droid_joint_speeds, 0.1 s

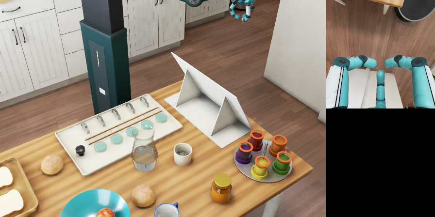R joints 53 64 67 -41 -110 -131, 372 -490 313, -1 0 -100, 56 83 0, 21, tips 0 -19 137, 16 9 137, -16 9 136. Torso joints 633. Base. Camera -1150 -1305 1155, 57 50 -65, 66 -75 0

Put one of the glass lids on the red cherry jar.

[-0.02, 0.00, -0.01, -0.01, 0.00, 0.01, 0.86, 0.000, 0.000, 0.000, 0.000, 0.000, 0.000, 0.000, 0.000, 0.000, 0.000, -0.222, 0.002, -0.22]
